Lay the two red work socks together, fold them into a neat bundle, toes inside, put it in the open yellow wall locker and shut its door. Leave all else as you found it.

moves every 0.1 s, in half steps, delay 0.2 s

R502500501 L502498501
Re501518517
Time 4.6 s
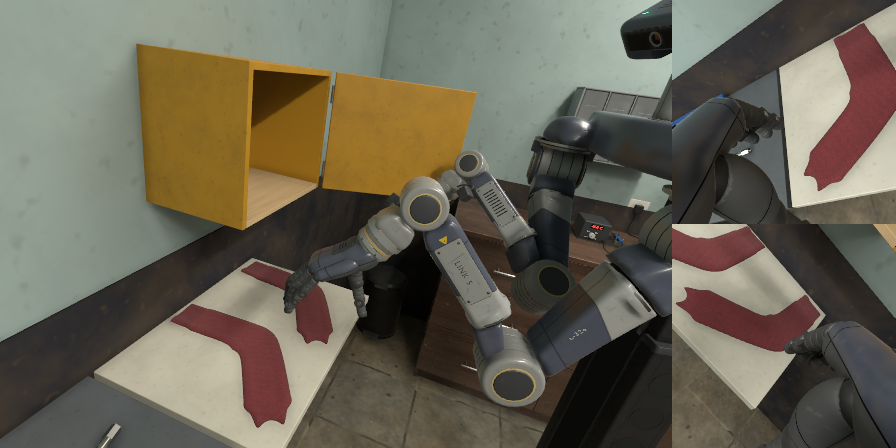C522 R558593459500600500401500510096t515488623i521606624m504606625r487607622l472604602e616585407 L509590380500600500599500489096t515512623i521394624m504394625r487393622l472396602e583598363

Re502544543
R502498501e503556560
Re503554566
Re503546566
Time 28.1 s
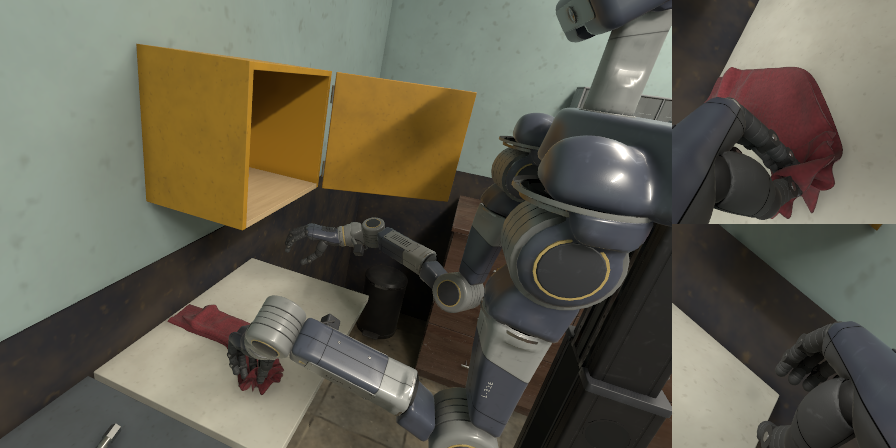C522 R490629494440580502420440503044t515517624i521576625m504576625r487577621l473579609e589610435 L482636386498600503540504408002t514465625i521449626m506448626r487453622l472451609e561611341

L479476550
L478494552500496500500
L478510552500496500500
L481526544500496500500
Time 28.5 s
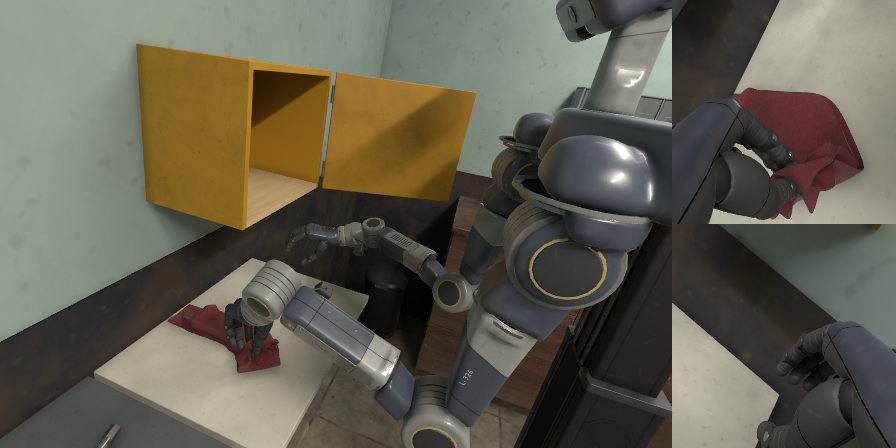C522 R490629494440580502420440503044t515517624i521576625m504576625r487577621l473579609e589610435 L477628397499600502542503409002t514465625i521449626m506448626r487453622l472451609e552610345

L484540535500496500500
L490544522500496500500
L496538511
L501524504499498502500
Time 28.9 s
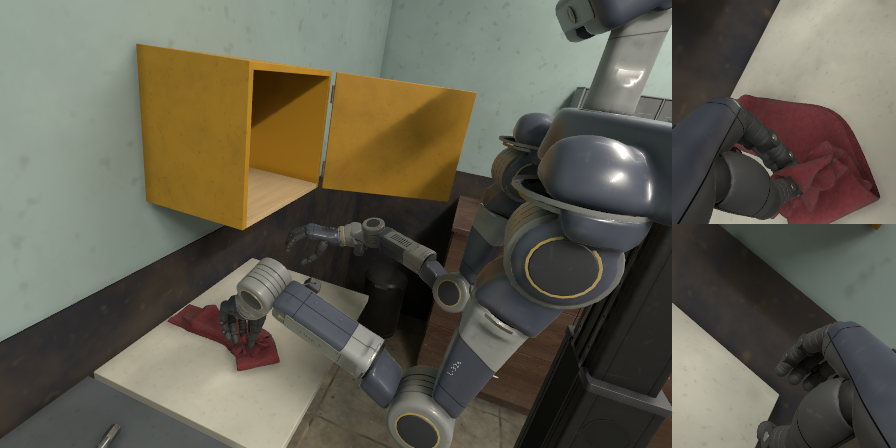C522 R490629494440580502420440503044t515517624i521576625m504576625r487577621l473579609e589610435 L473635406500600502545502411002t514465625i521449626m506448626r487453622l472451609e548608348

hold
hold
L501500498
hold
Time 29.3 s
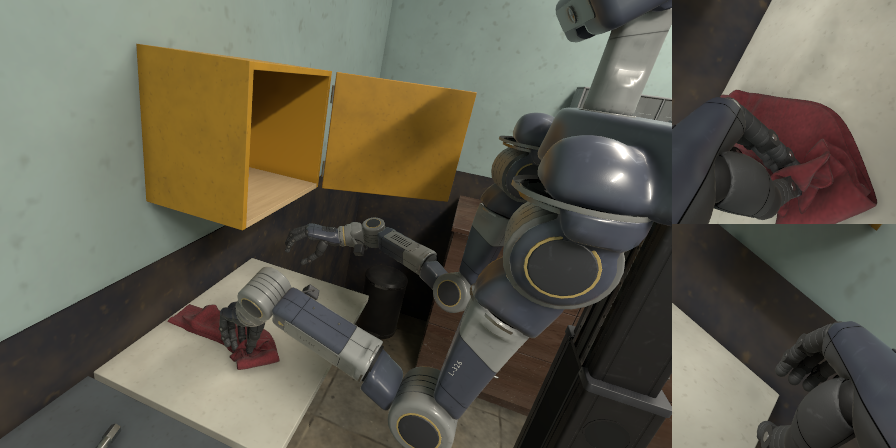C522 R490629494440580502420440503044t515517624i521576625m504576625r487577621l473579609e589610435 L473639407499600501546502411002t514465625i521449626m506448626r487453622l472451609e548608348

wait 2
L503500499
hold
Lt507454473
Lt506460479i498520490m499510494r500497500l499497501
L503498499500498500500t503484493i500500498m498494499r499485501l497487502
Lt501513500i500480501m498477501r499475502l499475501
L500500500500498500500t501523500i499476500m499481499r500476500l500474499
L500498500t501528501i499476499m499482499r501486499l502481498
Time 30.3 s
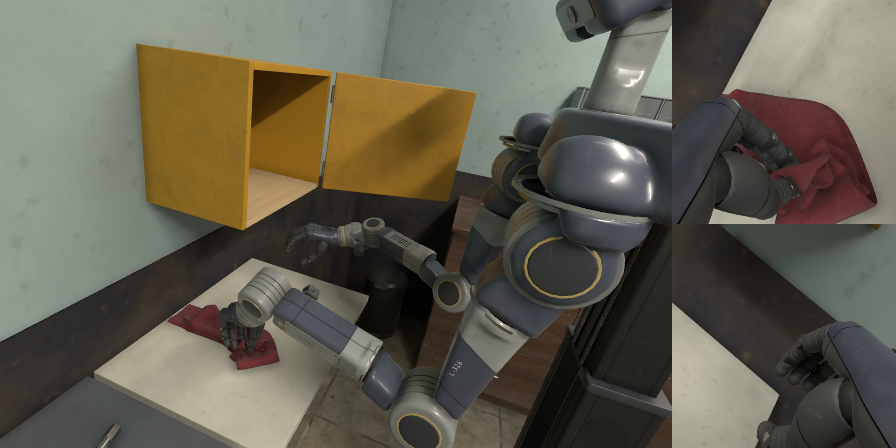C522 R490629494440580502420440503044t515517624i521576625m504576625r487577621l473579609e589610435 L473639407499600501547502412003t514464624i521448626m506445626r487448622l471447610e549609347

L503498499498498499500t500522499m500490499r501491498l502490498
L503498499498496499500t500514498i500495499m500494500r501494499l502495499
hold
L501498498500498500500t500502499
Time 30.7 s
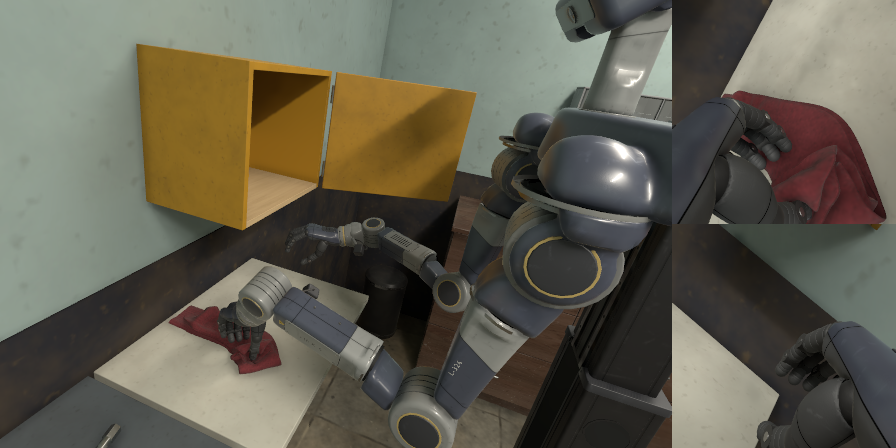C522 R490629494440580502420440503044t515517624i521576625m504576625r487577621l473579609e589610435 L473639407499600501548501412051t515488624i520421625m504422625r487425622l471420609e549608348

L501498498500498500500t500494501r500499500
L503498499500496500500t500492501
L502498501t500493501
L502498501500498500500
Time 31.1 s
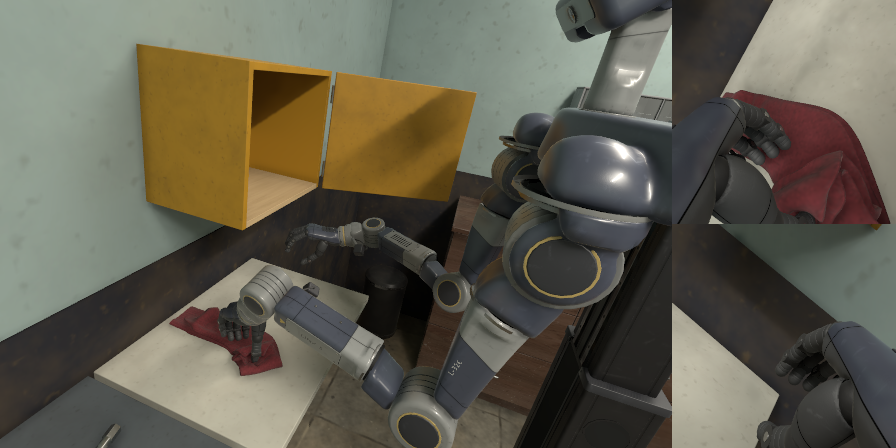C522 R490629494440580502420440503044t515517624i521576625m504576625r487577621l473579609e589610435 L473639407500600500550500413058t515493623i521420625m504420625r488421622l473418609e549608348

L501498498500498500500
L499498504500498500500
L494500511500498500500
L487500521500498500500
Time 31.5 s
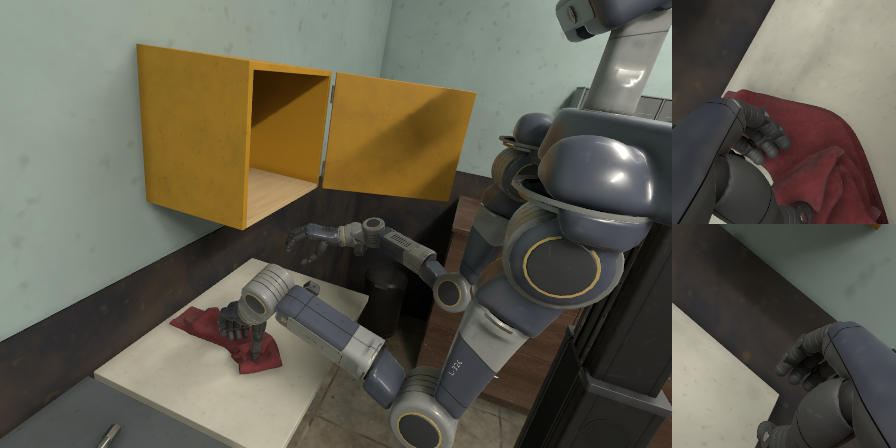C522 R490629494440580502420440503044t515517624i521576625m504576625r487577621l473579609e589610435 L473639407500600500552500414051t515487624i521420625m504420625r488420622l473418609e549609348

L480498527500496500500
L478498533500494500500
L478498535
L478498535501494503500
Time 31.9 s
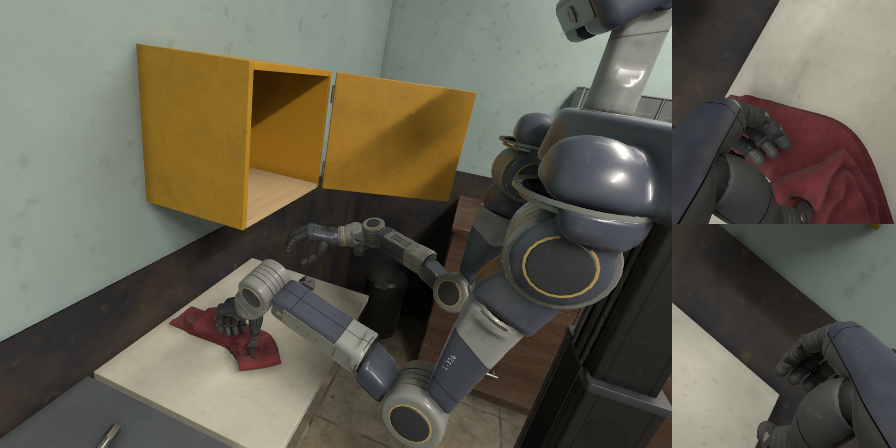C522 R490629494440580502420440503044t515517624i521576625m504576625r487577621l473579609e589610435 L470639412500600500554500416051t515487624i521420625m504420625r488420622l473418609e545607350

L478496535501492503500
L477494537503488503500
L475494538505484504500
L475494538506480506500
